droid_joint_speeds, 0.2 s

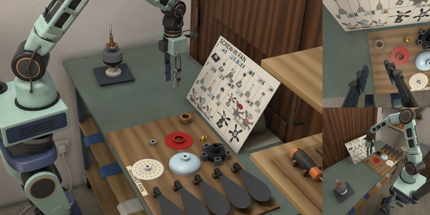R joints 27 33 28 100 -19 52 6, 525 -49 203, -1 1 -100, 5 -100 -1, 48. Torso joints 435. Base. Camera -299 -1432 1122, 41 73 -54, 87 -49 -1

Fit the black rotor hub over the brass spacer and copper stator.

[0.40, 0.25, -0.11, -0.20, -0.05, -0.08, -0.01, 0.65, 0.000, 0.000, 0.000, 0.00]
